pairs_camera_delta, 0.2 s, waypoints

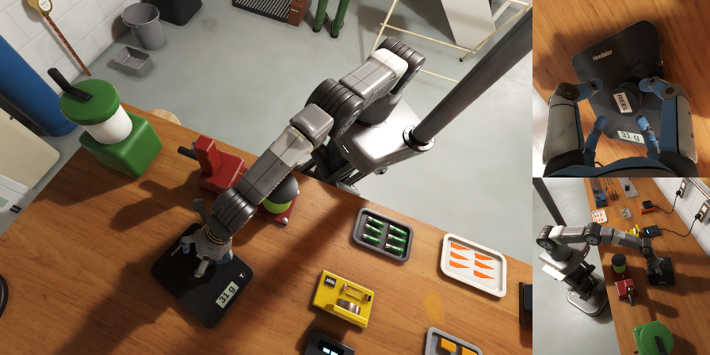R -155 192 635, -42 58 70, 90 38 22, 69, tips 0 -42 123, 41 0 123, 0 41 123, -41 0 123. Camera 721, 5 -42 -90

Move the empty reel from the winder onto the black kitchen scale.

position x=+12 y=-32 z=-46 grip=+2 thumb thumb_x=+0 thumb_y=-1 thumb_z=+0 index index_x=+2 index_y=+0 index_z=+0 middle middle_x=+0 middle_y=+2 middle_z=+0 ring ring_x=-1 ring_y=+0 ring_z=+0
